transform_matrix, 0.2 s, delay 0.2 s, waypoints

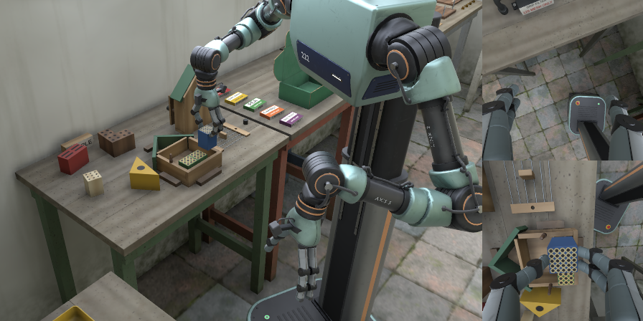R 287 -346 994, 0 1 -100, -41 91 1, 38, tips 0 -27 145, 12 28 146, -12 28 146. L 386 312 1031, 25 0 -97, 0 -100 0, 126, tips 0 75 145, 12 -74 147, -12 -74 147. Base. Camera 816 919 1801, -38 -74 -56, -90 44 3
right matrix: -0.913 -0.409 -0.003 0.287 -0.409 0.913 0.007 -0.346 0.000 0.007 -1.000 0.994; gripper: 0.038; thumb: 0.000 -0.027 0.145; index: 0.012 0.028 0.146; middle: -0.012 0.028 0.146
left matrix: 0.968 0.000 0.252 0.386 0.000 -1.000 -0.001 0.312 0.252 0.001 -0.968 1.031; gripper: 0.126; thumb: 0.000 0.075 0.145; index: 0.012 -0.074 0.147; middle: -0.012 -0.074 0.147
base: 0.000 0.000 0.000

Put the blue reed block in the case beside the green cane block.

right matrix: -0.913 -0.408 -0.003 0.287 -0.408 0.913 0.007 -0.346 0.000 0.008 -1.000 0.990; gripper: 0.023; thumb: 0.000 -0.009 0.139; index: 0.012 0.014 0.142; middle: -0.012 0.014 0.142
left matrix: 0.968 0.000 0.253 0.385 0.000 -1.000 -0.001 0.312 0.253 0.001 -0.968 1.031
base: 0.000 0.000 0.001
